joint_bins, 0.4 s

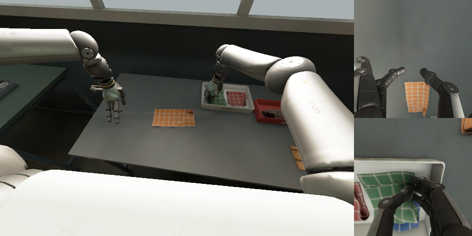R joints 91 10 -117 44 -69 23 35, 691 -163 857, 1 6 -100, -4 100 6, 0, tips 0 -9 146, 23 3 146, 0 9 148, -23 2 147. L joints 122 53 -130 109 -71 12 -41, 501 334 954, 1 0 -100, 100 -4 1, 30, tips 0 25 145, 23 -95 136, 0 -23 147, -23 -102 129. Torso joints 728. Base. Head 5 56. Camera 127 8 1443, 55 5 -83, 9 -100 0

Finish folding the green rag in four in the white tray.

131 130 130 133 125 127 129 0 128 130 126 128 127 127 128 126 127 128 127 127 128 128 128 128 128 128 128 61 128 128 128 128 128 128 128 128 128 128 128 128 128 128 128 128 128 128
